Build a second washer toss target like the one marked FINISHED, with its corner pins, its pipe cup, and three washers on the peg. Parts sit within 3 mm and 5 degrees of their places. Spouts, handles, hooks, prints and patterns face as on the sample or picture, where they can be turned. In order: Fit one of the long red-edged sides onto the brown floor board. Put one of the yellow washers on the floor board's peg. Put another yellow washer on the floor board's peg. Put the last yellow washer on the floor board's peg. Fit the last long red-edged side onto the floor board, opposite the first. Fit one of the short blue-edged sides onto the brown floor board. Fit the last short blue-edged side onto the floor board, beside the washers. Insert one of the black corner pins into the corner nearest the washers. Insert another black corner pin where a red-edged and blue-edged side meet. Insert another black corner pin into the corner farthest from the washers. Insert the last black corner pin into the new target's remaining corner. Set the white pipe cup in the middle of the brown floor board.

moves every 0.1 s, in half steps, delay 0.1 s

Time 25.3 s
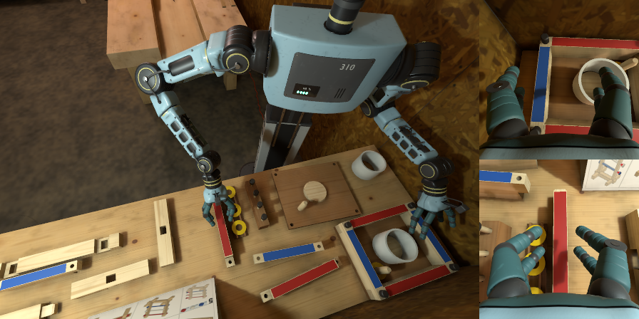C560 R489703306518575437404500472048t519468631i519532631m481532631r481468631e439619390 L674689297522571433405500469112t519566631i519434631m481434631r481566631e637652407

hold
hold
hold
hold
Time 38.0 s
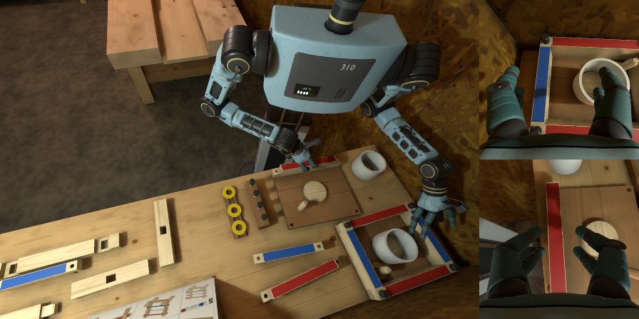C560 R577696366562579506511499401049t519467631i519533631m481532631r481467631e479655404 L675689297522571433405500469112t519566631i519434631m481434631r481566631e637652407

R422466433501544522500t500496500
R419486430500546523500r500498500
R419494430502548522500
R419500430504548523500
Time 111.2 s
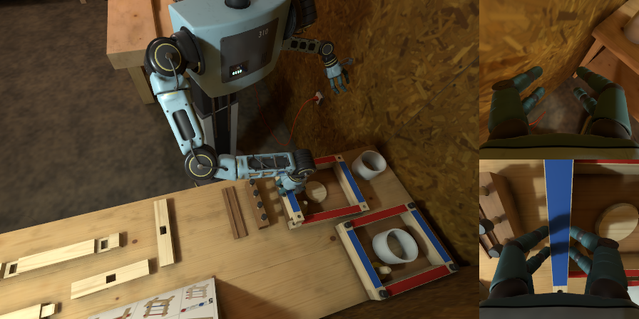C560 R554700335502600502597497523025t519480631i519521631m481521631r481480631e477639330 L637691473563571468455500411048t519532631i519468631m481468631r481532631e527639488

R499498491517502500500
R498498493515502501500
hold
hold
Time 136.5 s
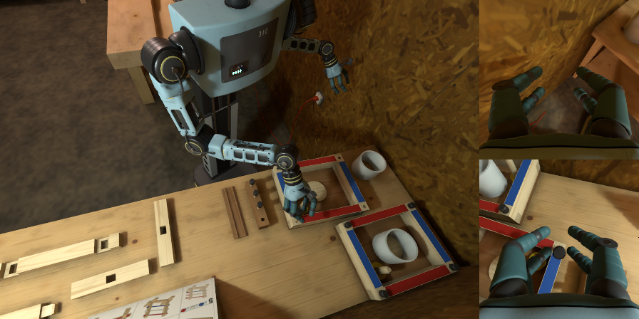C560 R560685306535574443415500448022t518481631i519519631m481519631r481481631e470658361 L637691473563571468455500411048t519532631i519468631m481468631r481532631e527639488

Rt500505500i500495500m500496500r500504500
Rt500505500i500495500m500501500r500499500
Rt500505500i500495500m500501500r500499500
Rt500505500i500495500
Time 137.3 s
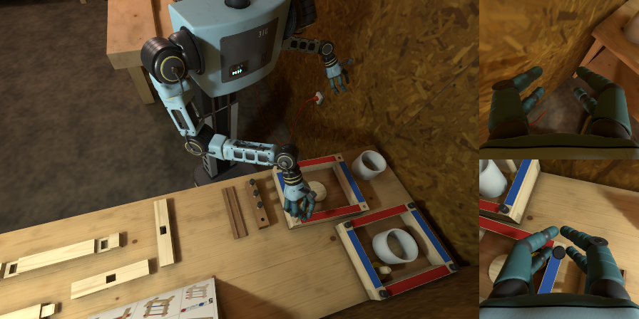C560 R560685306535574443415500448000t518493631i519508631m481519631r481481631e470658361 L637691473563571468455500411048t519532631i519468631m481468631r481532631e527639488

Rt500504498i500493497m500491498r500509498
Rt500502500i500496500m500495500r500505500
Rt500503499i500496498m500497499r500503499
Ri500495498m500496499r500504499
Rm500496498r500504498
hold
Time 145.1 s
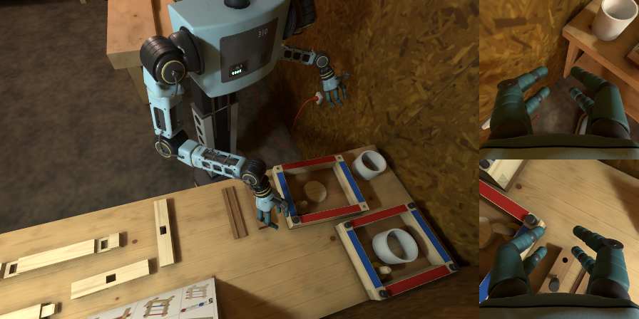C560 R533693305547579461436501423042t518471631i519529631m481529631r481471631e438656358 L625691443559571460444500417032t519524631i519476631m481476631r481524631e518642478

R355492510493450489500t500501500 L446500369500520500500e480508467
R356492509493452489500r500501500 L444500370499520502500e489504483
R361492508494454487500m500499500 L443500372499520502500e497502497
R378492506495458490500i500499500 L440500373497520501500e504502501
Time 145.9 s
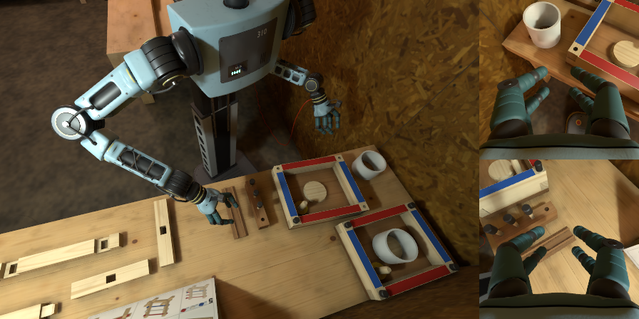C560 R496691307568571484475501403041t518471631i519528631m481529631r481471632e397614344 L605691399549570448426501432032t519524631i519476631m481476631r481524631e517645472

L429502380499522502500e523522483
R497500501 L427502381499524502500e527524480
L423502384500524500500e535526481
L421502385498524499500e528526472
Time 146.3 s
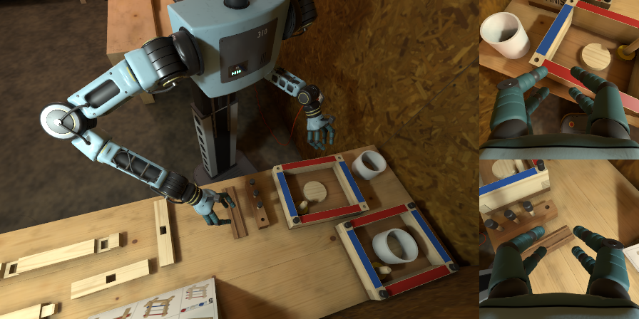C560 R495691307569571484477501403041t518471631i519528631m481529631r481471632e398611342 L593691379541570442418501442032t519524631i519476631m481476631r481524631e520648469

L420502387497524501500e530528466
L417504390499526502500e529528462
L414504393499526502500e527526457
L409504396499526502500e533526457
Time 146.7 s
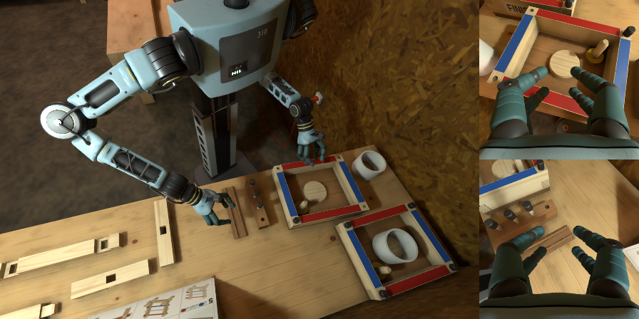C560 R495691307569571484477501403041t518471631i519528631m481529631r481471632e397611342 L578692359533570437411501454032t519524631i519476631m481476631r481524631e524653462

L405504399500528500500e527522450
L402504402500528500500e533522450
L401502406497528501500e533520446
L395502410497528501500e539520446
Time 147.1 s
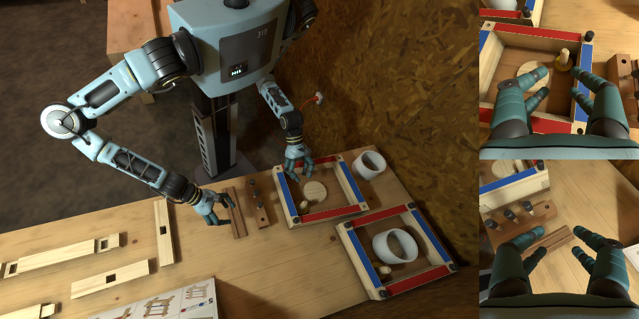C560 R495691307569571484477501403041t518471631i519528631m481529631r481471632e397611342 L562692342524570432405501468032t519524631i519476631m481476631r481524631e529656453

L393504415499528502500e541518442
L389504420499530502500e546514438
L387504424499530502500e548512435
L391504432499528502500e546508434
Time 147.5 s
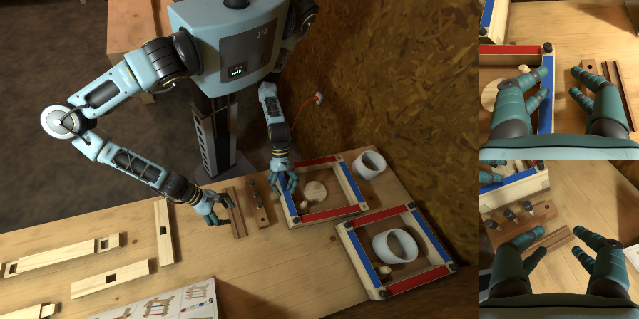C560 R495691307569571484477501403041t518471631i519528631m481529631r481471632e397611342 L543692327513569429401501483032t519524631i519476631m481476631r481524631e535659443

L398504441500526500500e546504434
L420504456500522500500e535500445
L445504471499516502500e531498456
L470504484e528498472
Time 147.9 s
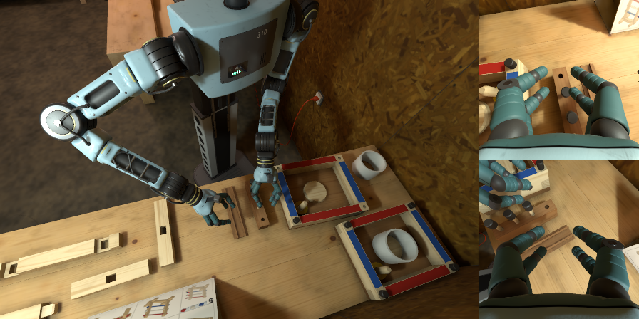C560 R495691307569571484477501403041t518471631i519528631m481529631r481471632e397611342 L529692319505569428400501495032t519524631i519476631m481476631r481524631e540659435

L487502495e523500483
Le516500491
hold
hold
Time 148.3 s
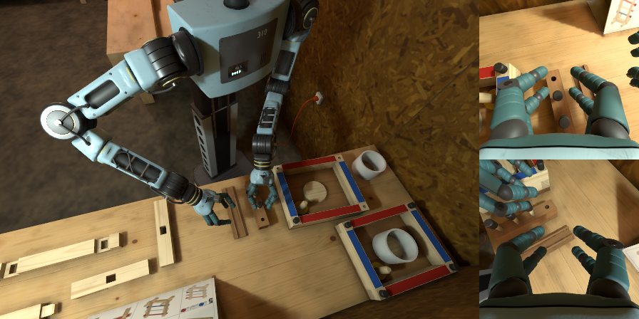C560 R495691307569571484477501403041t518471631i519528631m481529631r481471632e397611342 L526693317502569428400500497032t519524631i519476631m481476631r481524631e544659431

hold
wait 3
R502498505
R504498506 L499498504
hold
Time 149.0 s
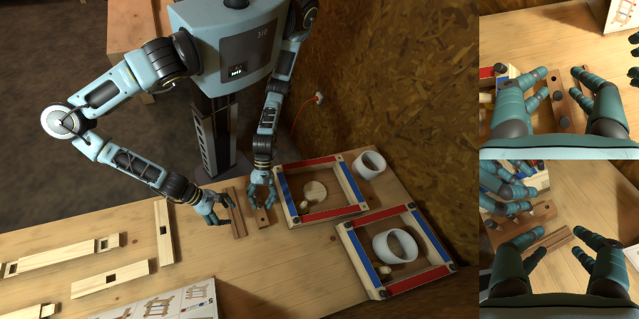C560 R495691307569571484477501403041t518471631i519528631m481529631r481471632e397612342 L526693317502569428400500497032t519524631i519476631m481476631r481524631e544659431

hold
hold
L502506505
L504516508
L505530510
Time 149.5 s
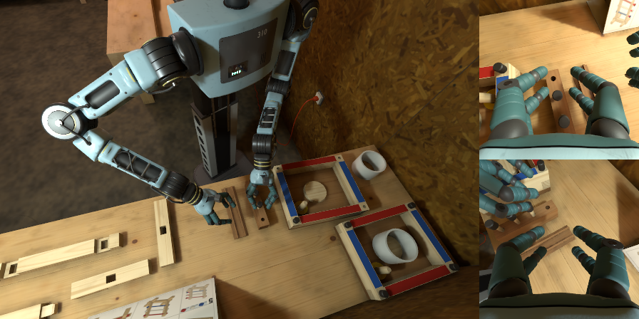C560 R495691307569571484477501403041t518471631i519528631m481529631r481471632e397612342 L526693317502569428400500497032t519524631i519476631m481476631r481524631e544659432

L503538510
L502536507
L500530504t500494500i500505500m500505500r500496500
L501518503
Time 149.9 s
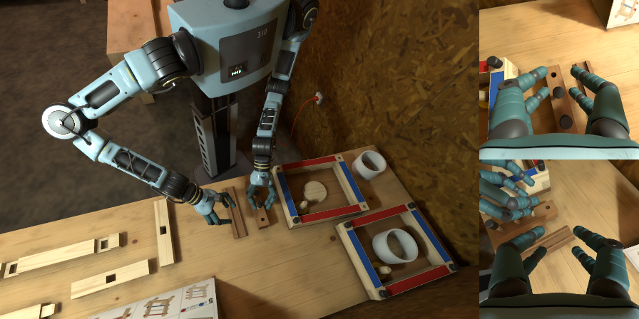C560 R495691307569571484477501403041t518471631i519528631m481529631r481471632e397612342 L527699318502569427400500497032t519524631i519476631m481476631r481524631e544659433

L501510503t500494500i500505500m500506500r500496500
Lt500494500i500505500m500506500r500496500
Lt500494500i500505500m500505500r500496500
Lt500494500i500505500m500506500r500496500
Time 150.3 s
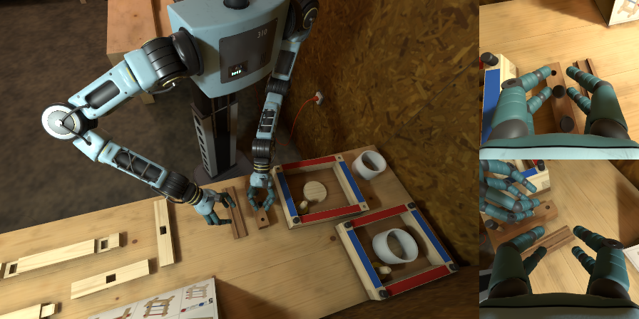C560 R495691307569571484477501403041t518471631i519528631m481529631r481471632e397612342 L527701318502569428400500497017t519515631i519482631m481483631r481519631e544659433

Lt500494500i500505500m500501500r500501500
Lt500494500i500505500r500501500
Lt500494500i500505500m500500499
Lt500495500i500505500
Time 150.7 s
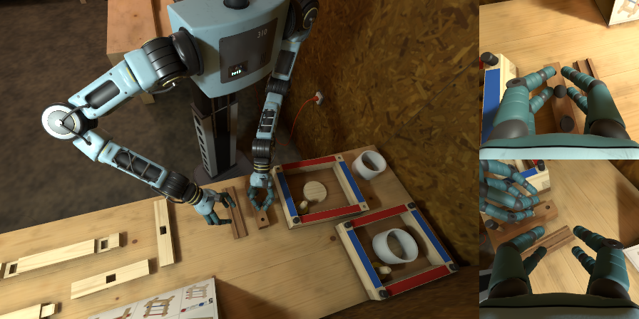C560 R495691307569571484477501403041t518471631i519528631m481529631r481471632e397612342 L527701318502569428400500497004t519508632i519488631m481483632r481520631e544659433

Li500505500
Li500505500
Lt500498499i500502499m500502499r500498499
Lt500495497i500506497m500507498r500493498
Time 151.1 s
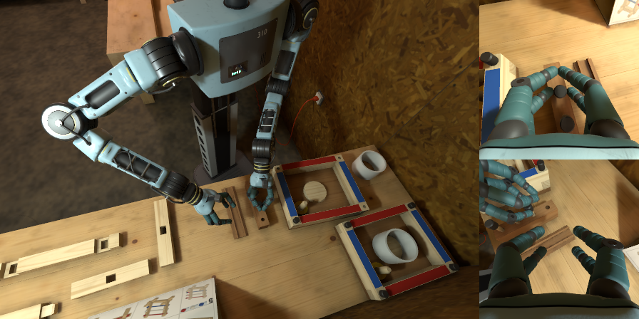C560 R495691307569571484477501403041t518471631i519528631m481529631r481471632e397612342 L527701318502569428400500497000t519505632i519492632m481483631r481520631e544659433

Li500505497m500506498r500494498
hold
Lt500496499
L499490502i500505498r500495499
L499474502t500497499i500504498
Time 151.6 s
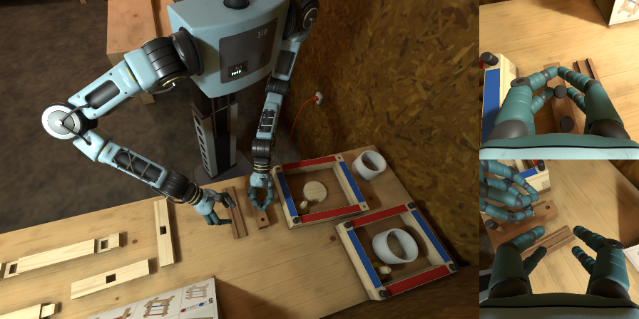C560 R495691307569571484477501403041t518471631i519528631m481529631r481471632e397612342 L527701318502569428400500497000t519504631i519491631m481485631r481519631e544659433

L499444502
L501414503e503500492
L512390502e509498488
L533382502500498500500e515498482
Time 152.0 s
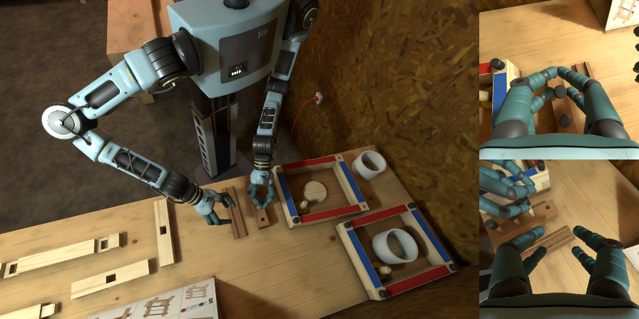C560 R495691307569571484477501403041t518471631i519528631m481529631r481471632e397612342 L527691318502569428400500497000t519504631i519491631m481485631r481519631e545659432

L563394502500496500500
L597418502500494500500
L621446502501492498500
L636470501501490498500
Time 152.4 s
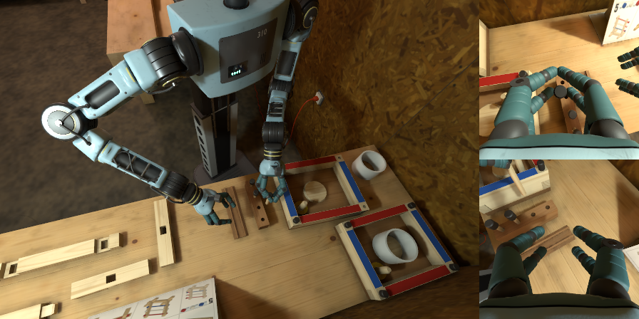C560 R495691307569571484477501403041t518471631i519528631m481529631r481471632e397612342 L535676318503569428400500496000t519504631i519491631m481485631r481519631e548659431

L640486503500488500500t500498499
L642492502500488500500e562494500
L642496502500488500500
L642498502499490497500i500504499
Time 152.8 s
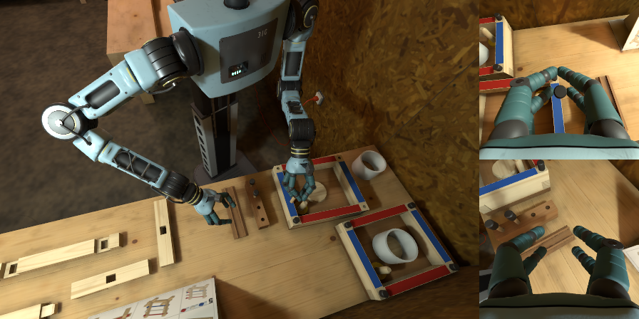C560 R495691307569571484477501403041t518471631i519528631m481529631r481471632e397612342 L561672318508570429401500489000t519504631i519491631m481485631r481519631e560658430

L642498502498490499500
L642498503500490500500
L642496503500488500500i500504498
L642496503501488498500
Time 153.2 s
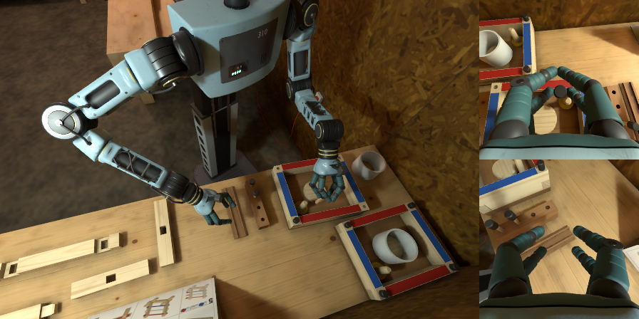C560 R495691307569571484477501403041t518471631i519528631m481529631r481471632e397612342 L585672318512570429401500484000t519504631i519491631m481485631r481519631e569656429

L642498503499488497500e560476488
L642498503498490499500i500503498
L644502504498490499500
L642508503500488500500
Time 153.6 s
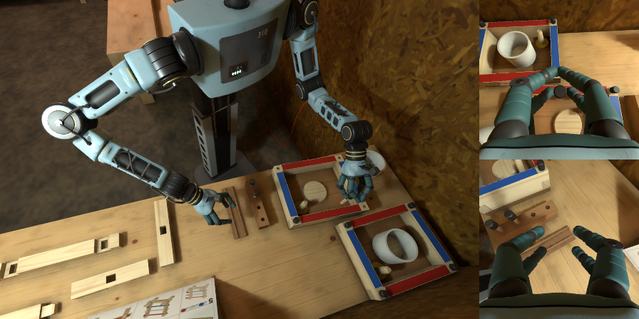C560 R495691307569571484477501403041t518471631i519528631m481529631r481471632e397612342 L609673318516569430402500478000t519504631i519491631m481485631r481519631e579652427

L625522503500490500500t500498499
L595540503500492500500
L561548503
L528540504
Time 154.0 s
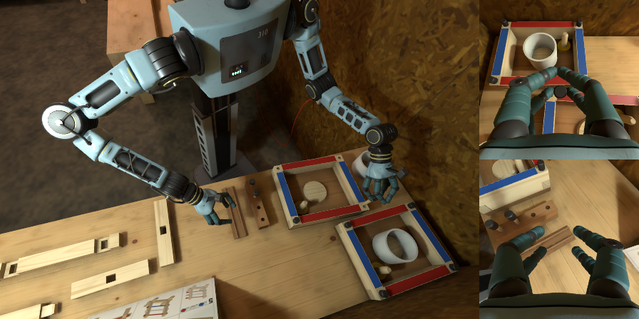C560 R495691307569571484477501403041t518471631i519528631m481529631r481471632e397612342 L629677318519569431404500473000t519504631i519491630m481485631r481519631e585648424

L509526503
hold
Lt500499499
hold
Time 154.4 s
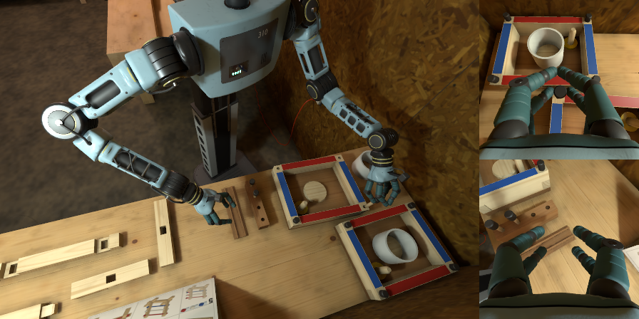C560 R495691307569571484477501403041t518471631i519528631m481529631r481471632e397612342 L632681318520569431404500472000t519504631i519491630m481485631r481519631e584648424

hold
Lt500498499
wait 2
L504502506
L507504509
L507510509
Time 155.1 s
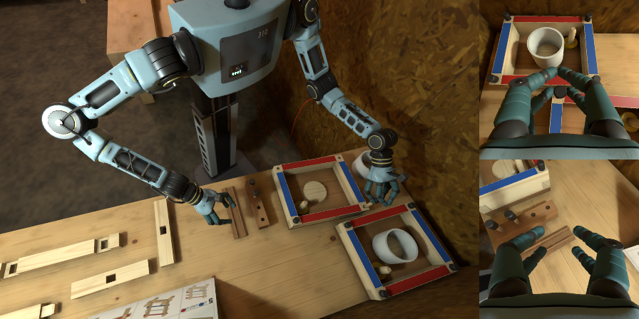C560 R495691307569571484477501403041t518471631i519528631m481529631r481471632e397612342 L632682318520569431404500472000t519504631i519491630m481485631r481519631e584648424

L504512508
L500514504
L500512504
L499510502
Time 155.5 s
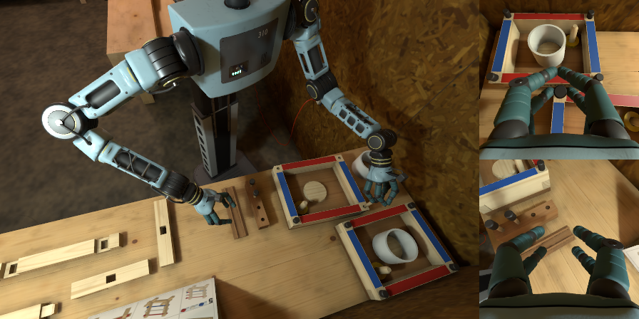C560 R495691307569571484477501403041t518471631i519528631m481529631r481471632e397612342 L633684319520569431404500472000t519504631i519491630m481485631r481519631e584648424

Li500504499
hold
hold
hold
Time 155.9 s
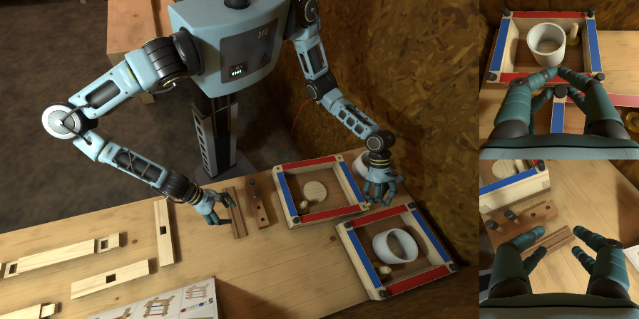C560 R495691307569571484477501403041t518471631i519528631m481529631r481471632e397612342 L632685319520569431404500472000t519504631i519491630m481485631r481519631e584648424

hold
hold
hold
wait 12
Li500503499
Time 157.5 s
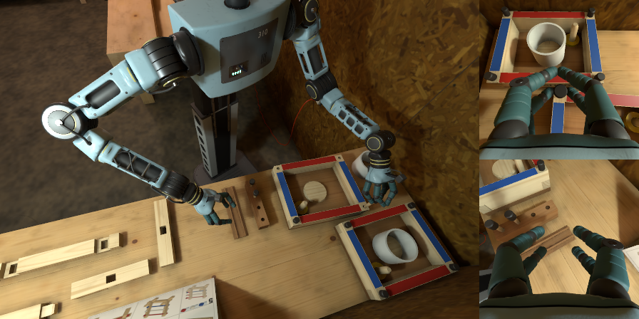C560 R495691307569571484477501403041t518471631i519528631m481529631r481471632e397612342 L632685319520569431404500472000t519504631i519491631m481485631r481519631e584648424

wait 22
L500500504
hold
L501502503
L499502502
L499502502
hold
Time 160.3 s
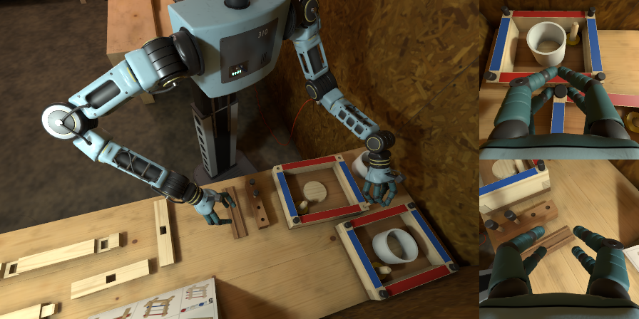C560 R495691307569571484477501403041t518471631i519528631m481529631r481471632e397612342 L633685319520569431404500472000t519504631i519491631m481485631r481519631e584648424

hold
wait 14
Lm500504499
Lt500503500i500499499m500502499r500496499
Lt500512501i500492500m500498500r500499500
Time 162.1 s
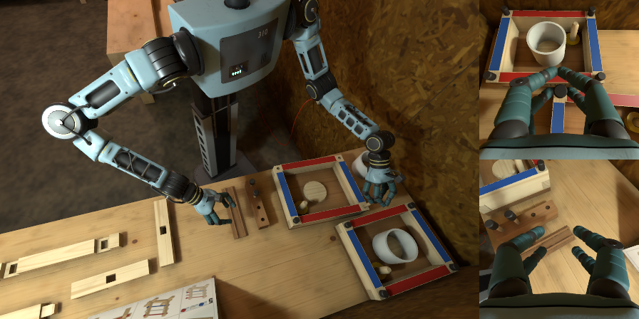C560 R495691307569571484477501403041t518471631i519528631m481529631r481471632e397612342 L633686319520569431404500472000t519505631i519491630m481485631r481519631e584648424

Lt500516500i500488500m500496500r500501500
Lt500514500i500489501m500496500
Lt500507500i500494501m500497500
L499496502
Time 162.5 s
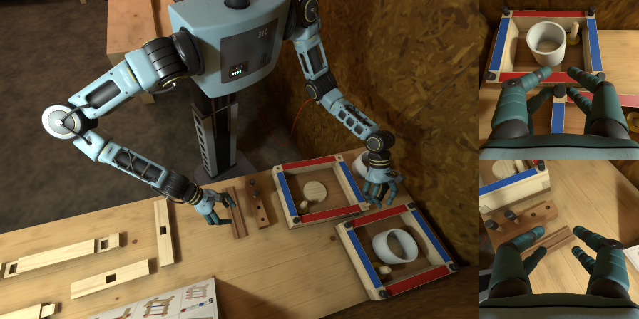C560 R495691307569571484477501403041t518471631i519528631m481529631r481471632e397612342 L633686319520569431404500472025t519521631i519480631m481480631r481520631e584648424

L497480503
L495462502
L497458503t500499500i500501500
L497464503t500495500i500506500m500505500r500495500
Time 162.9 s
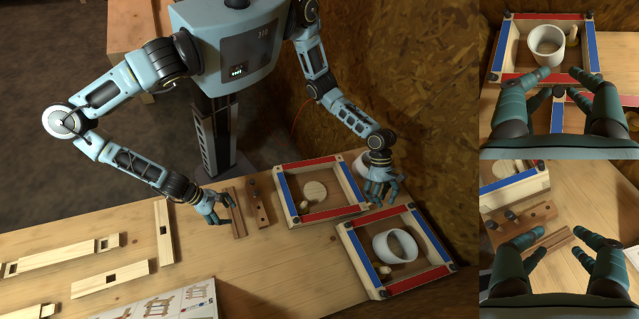C560 R495691307569571484477501403041t518471631i519528631m481529631r481471632e397612342 L632682319520569431404500472026t519521631i519479631m481479631r481520631e584648424

hold
Lt500495500i500506500r500495500
L499498502t500495500i500506500m500505500r500495500
Lt500495500i500506500m500504500r500495500
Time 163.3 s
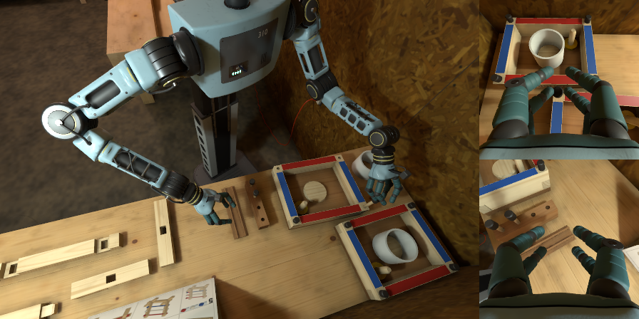C560 R495691307569571484477501403041t518471631i519528631m481529631r481471632e397612342 L632679319520569431404500472013t519515631i519486631m481485631r481514631e585648424

Lt500495500i500506500m500504500r500495500
Lt500495500i500506500m500505500r500495500
Lt500495500i500506500r500495500
Lt500495500m500505500r500495500
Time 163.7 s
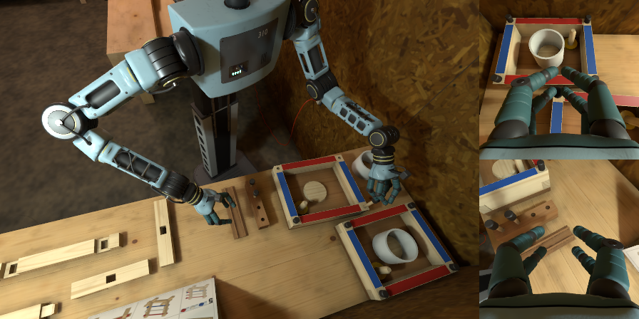C560 R495691307569571484477501403041t518471631i519528631m481529631r481471632e397612342 L632679319520569431404500472000t519509631i519493631m481490631r481509631e585648424

L501500503t500496500m500505500r500495500
L503502503m500505500r500497500
L503506503t500496498i500506497m500503498r500496498
L503510503t500495498i500508497m500505498r500494497
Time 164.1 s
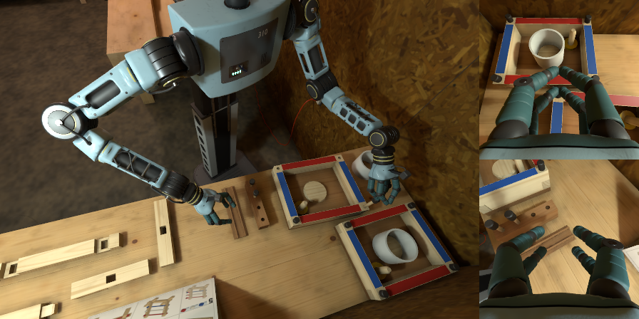C560 R495691307569571484477501403041t518471631i519528631m481529631r481471632e397612342 L632679319520569431404500472000t519506632i519493632m481493631r481506632e585648424

L500516504
L500520504m500505498
L499526504
L499530502
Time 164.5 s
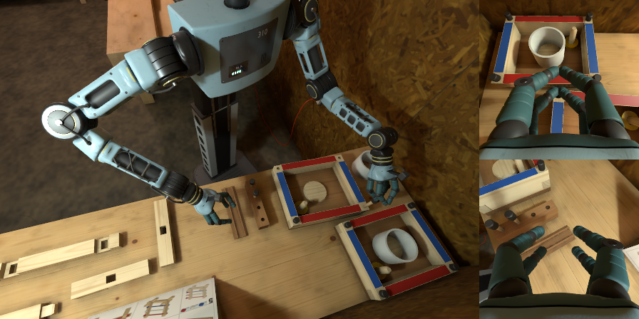C560 R495691308569571484477501403041t518471631i519528631m481529631r481471632e397612342 L632682319520569431404500472000t519506631i519494632m481493631r481505631e584648424

L499534502t500496498i500507497
L499534502
L499534504i500506497
L499534504t500497498
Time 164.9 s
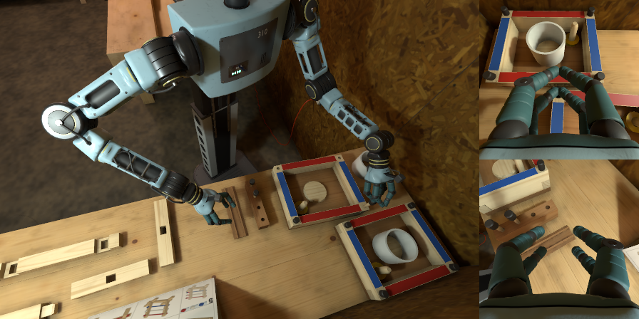C560 R495691307569571484477501403041t518471631i519528631m481529631r481471632e397612342 L632687319520569431404500472000t519506631i519494632m481493631r481505631e583649424

L499534504m500504498
L499534504r500496498
L501534503
L500534504i500505497
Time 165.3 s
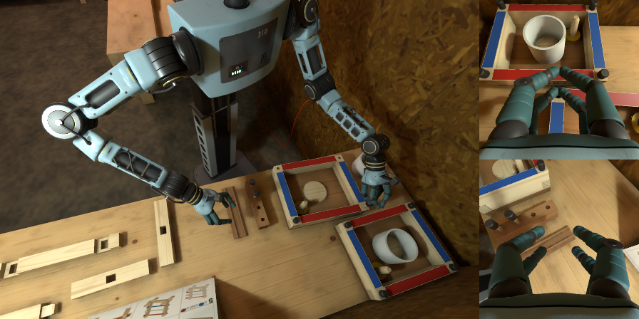C560 R495691307569571484477501403041t518471631i519528631m481529631r481471632e397612342 L632692319520569431404500472000t519507631i519494632m481493631r481505631e583649424

L500532504
L500530504
L501528503t500497498
L499524502t500498499i500505498m500503498r500496498
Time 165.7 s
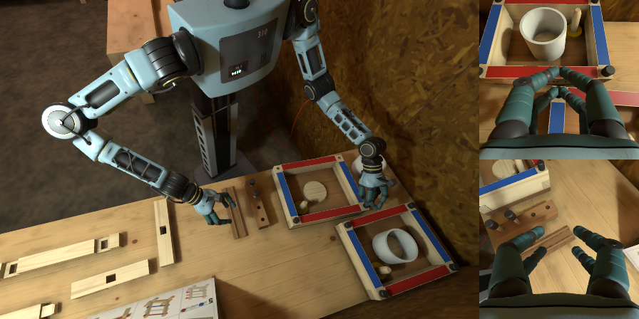C560 R495691307569571484477501403041t518471631i519528631m481529631r481471632e397612342 L632696319520569431404500472000t519506631i519494631m481493631r481505631e582649423

L499520502
hold
R501498503 L500510504501500498500i500504498
Lr500497499
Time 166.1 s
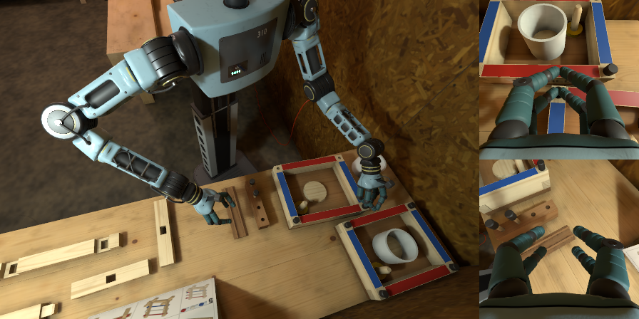C560 R495691308569571484477501403041t518471631i519528631m481529631r481471632e397612342 L632697319520569430404500472000t519507631i519494631m481492630r481505630e582649422

hold
hold
L493496506
L480482508502502501500t500498499m500503499
L448472513502506501500t500503500i500498499m500498500r500503500e489518534
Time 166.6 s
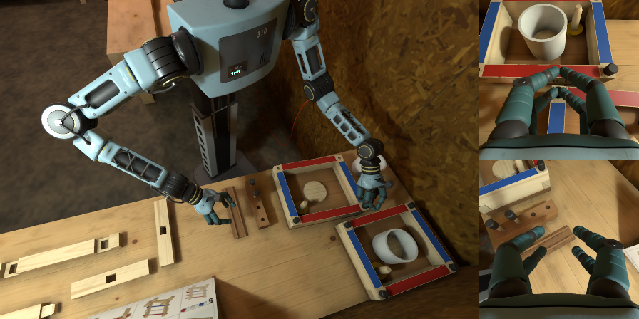C560 R495691307569571484477501403041t518471631i519528631m481529631r481471632e397612342 L632697319521569431404501472000t519507631i519494631m481492630r481505630e582649423

L417466518500512500500t500513501i500487501m500488501r500513501
L386476526502516501500t500519501i500480501m500483501r500519501
L370486529502518501500t500516500m500485501r500517501
L362496528501518503500t500508499r500510500
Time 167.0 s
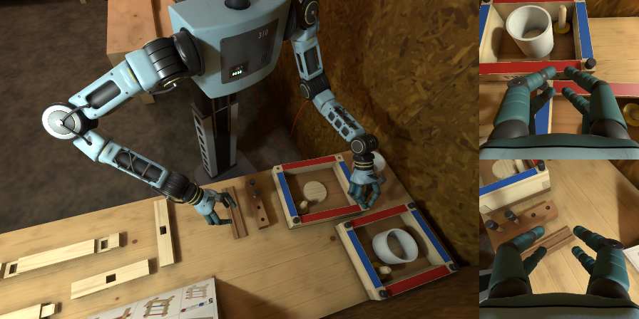C560 R495691308569571484477501403041t518471631i519528631m481529631r481471632e397612342 L618693322516570430402501478025t519521632i519481632m481481631r481519631e577654432

L360500527501520503500i500496500
L359500529504520501500t500499500m500499500
L359500529504520501500i500501500
L359500529504520501500i500501499
